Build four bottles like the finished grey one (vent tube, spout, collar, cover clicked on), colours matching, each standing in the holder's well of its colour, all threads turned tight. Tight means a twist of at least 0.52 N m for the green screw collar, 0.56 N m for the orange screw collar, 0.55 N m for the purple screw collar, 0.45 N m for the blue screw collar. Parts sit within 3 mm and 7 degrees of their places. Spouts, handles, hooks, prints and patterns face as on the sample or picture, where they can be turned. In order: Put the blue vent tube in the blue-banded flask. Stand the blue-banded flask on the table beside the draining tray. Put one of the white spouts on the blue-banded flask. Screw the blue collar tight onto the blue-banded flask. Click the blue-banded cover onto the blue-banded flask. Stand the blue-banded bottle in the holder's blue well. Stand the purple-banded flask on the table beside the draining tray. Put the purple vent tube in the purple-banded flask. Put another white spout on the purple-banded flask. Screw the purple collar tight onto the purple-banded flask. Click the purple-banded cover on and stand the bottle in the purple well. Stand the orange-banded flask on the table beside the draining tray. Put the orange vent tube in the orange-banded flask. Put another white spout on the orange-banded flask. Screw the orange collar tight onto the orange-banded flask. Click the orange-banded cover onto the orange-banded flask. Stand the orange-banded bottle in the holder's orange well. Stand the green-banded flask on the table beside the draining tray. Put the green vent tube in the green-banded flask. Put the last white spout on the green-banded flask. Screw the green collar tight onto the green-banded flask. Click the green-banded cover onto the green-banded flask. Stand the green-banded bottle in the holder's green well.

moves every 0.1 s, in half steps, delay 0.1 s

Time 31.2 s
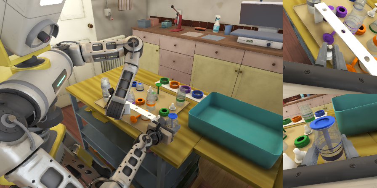C532 R537637406567519572573500432050e468620302 L471633429494558581600500508013e491556440

L514460485500462500500
L519466485500462500500
L522470485500462500500
L523474487500462500500
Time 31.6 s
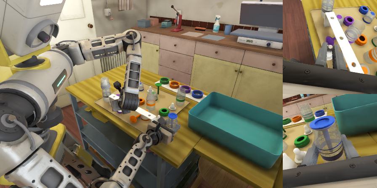C532 R537637406567519572573500432050e468620302 L473622426468559575592500539013e489551445

L524478486500462500500e496492509
L526480485500462500500e498492504
L526482485501462502500
L527484487500464500500
